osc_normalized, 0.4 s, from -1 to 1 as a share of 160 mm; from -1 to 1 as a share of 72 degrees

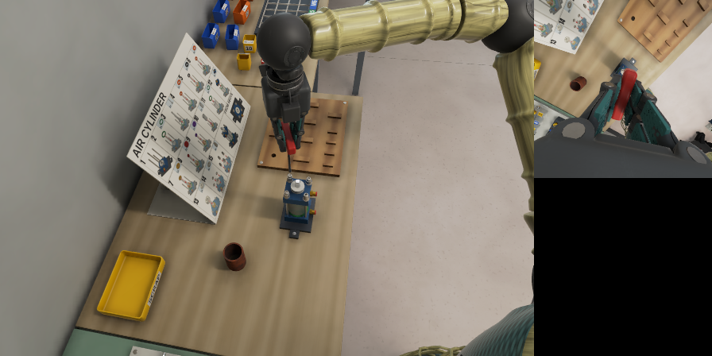R 676 -188 282, -1 0 -100, -75 -66 0, 17. Base. Camera 403 276 921, 33 -46 -83, -86 -51 -7

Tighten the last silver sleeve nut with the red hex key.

[0.000, 0.003, -0.037, 0.001, -0.002, 0.503, 1.00, 0.000, 0.000, 0.000]
